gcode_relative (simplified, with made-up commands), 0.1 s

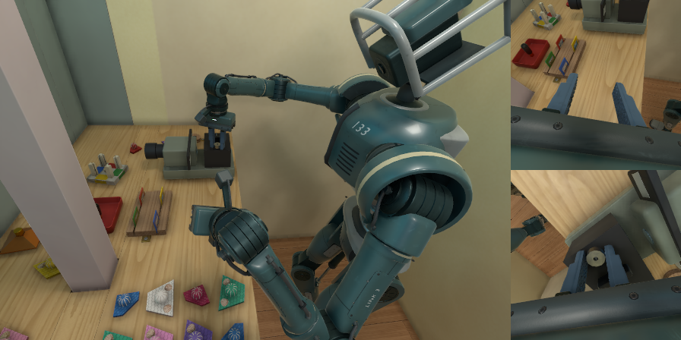R 499 -167 1058, 1 -1 -100, 99 -16 1, 26. L 430 202 1114, 45 -71 -54, -89 -35 -28, 50. Base. Camera 310 608 1547, 5 -80 -60, -99 -12 7

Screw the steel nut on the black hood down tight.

T1 G91 G1 X0.0 Y0.0 Z0.0 A0.0 B0.0 C9.6 S33.6
